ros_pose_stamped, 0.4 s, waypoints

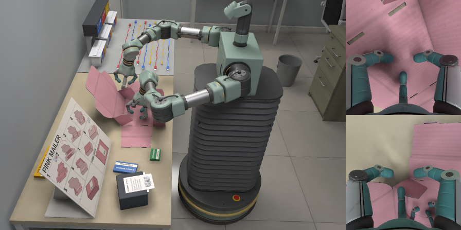R 612 -88 71, 22 -5 -97, -87 44 -22, 47, tips 0 -31 133, 27 16 133, -30 11 132. L 517 92 7, 26 1 -97, 96 6 26, 47, tips 0 32 132, 27 -16 132, -27 -16 132. Base. Camera 339 1412 1105, 0 -77 -64, -100 -2 3
right_pose: {position: {x: 0.6120, y: -0.0883, z: 0.0713}, orientation: {x: -0.524, y: 0.844, z: -0.081, w: 0.080}}
right_gripper: {position: 0.0469}
right_thumb: {thumb_x: 0.0000, thumb_y: -0.0311, thumb_z: 0.1326}
right_index: {index_x: 0.0274, index_y: 0.0158, index_z: 0.1328}
right_middle: {middle_x: -0.0296, middle_y: 0.0110, middle_z: 0.1316}
left_pose: {position: {x: 0.5173, y: 0.0916, z: 0.0068}, orientation: {x: 0.680, y: 0.722, z: 0.093, w: 0.091}}
left_gripper: {position: 0.0467}
left_thumb: {thumb_x: 0.0000, thumb_y: 0.0317, thumb_z: 0.1325}
left_index: {index_x: 0.0269, index_y: -0.0158, index_z: 0.1322}
left_middle: {middle_x: -0.0268, middle_y: -0.0160, middle_z: 0.1323}
base: {forward: 0.0000, left: 0.0000, turn_left: 0.000}

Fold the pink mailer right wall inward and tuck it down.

right_pose: {position: {x: 0.5675, y: -0.0915, z: 0.0569}, orientation: {x: -0.530, y: 0.843, z: -0.072, w: 0.060}}
right_gripper: {position: 0.0471}
right_thumb: {thumb_x: 0.0000, thumb_y: -0.0312, thumb_z: 0.1326}
right_index: {index_x: 0.0275, index_y: 0.0160, index_z: 0.1328}
right_middle: {middle_x: -0.0251, middle_y: 0.0208, middle_z: 0.1323}
left_pose: {position: {x: 0.5160, y: 0.0924, z: -0.0086}, orientation: {x: 0.678, y: 0.723, z: 0.095, w: 0.089}}
left_gripper: {position: 0.0605}
left_thumb: {thumb_x: 0.0000, thumb_y: 0.0318, thumb_z: 0.1331}
left_index: {index_x: 0.0320, index_y: -0.0249, index_z: 0.1382}
left_middle: {middle_x: -0.0353, middle_y: -0.0210, middle_z: 0.1383}
base: {forward: -0.0001, left: 0.0000, turn_left: 0.000}
